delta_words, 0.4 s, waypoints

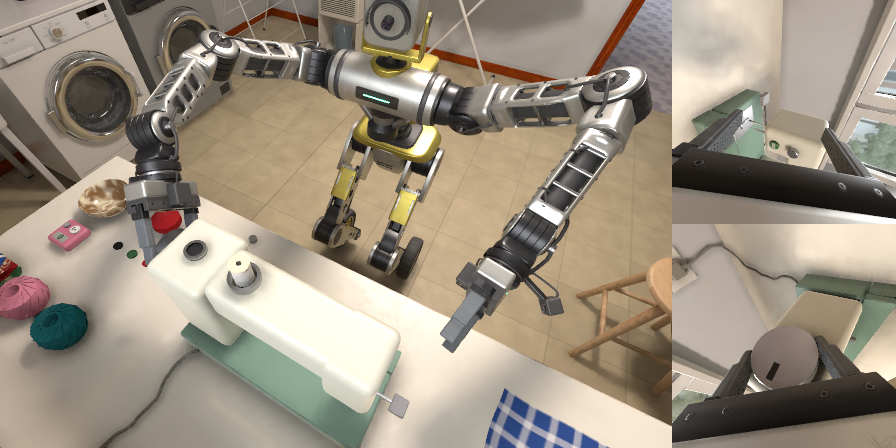R -272 497 325, 17 64 -75, 38 66 65, 84. L 179 510 182, -64 34 -69, -30 -94 -19, 110. Camera 711, 1 79 62, 100 -1 0

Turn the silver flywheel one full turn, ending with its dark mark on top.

R down 1 near 1 tipnear 27 tipleft 16 close 18 L down 1 near 1 tipaway 0 open 1
